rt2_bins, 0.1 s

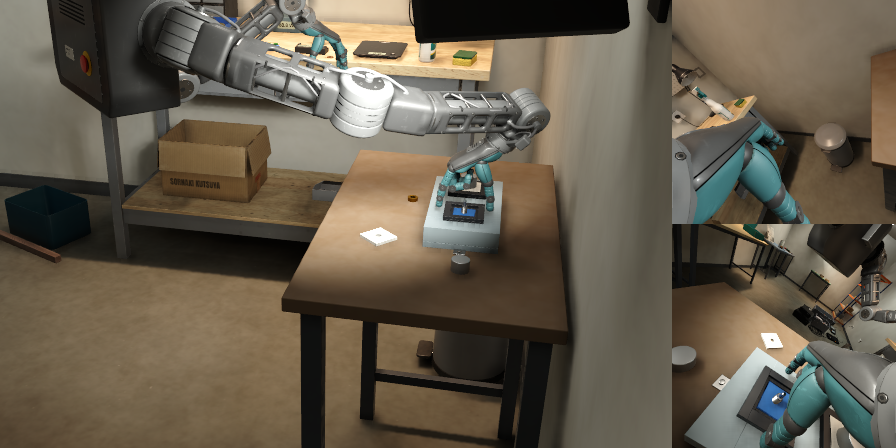R 517 -490 71, -1 -2 -100, -69 72 -1, 61, tips 15 -5 124, 15 99 125, 6 44 66, -10 42 59. L 632 188 187, 0 0 -100, -100 0 0, 96, tips 15 12 123, 21 -106 124, 4 -106 125, -13 -107 122. Base. Camera -580 -1599 740, 52 74 -42, 82 -57 1

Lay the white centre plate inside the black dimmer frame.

0 128 128 128 128 128 127 91 128 127 128 128 128 128 128 128 129 128 128 129 128 128 128 128 128 128 0 128 128 128 128 128 128 128 128 128 128 128 128 128 128 128
